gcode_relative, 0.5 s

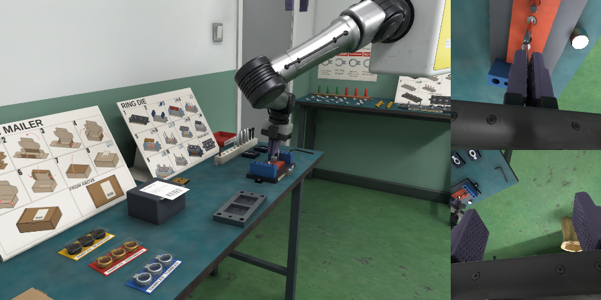R 598 -170 1393, 0 0 -100, 0 -100 0, 94. L 332 281 891, 13 4 -99, -95 -28 -14, 5. Base. Camera -418 1217 1271, 69 -65 -31, -68 -73 0

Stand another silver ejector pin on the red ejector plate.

T2 G91 G1 X0.9 Y1.1 Z-13.2 A0.0 B0.0 C0.0 S0.0
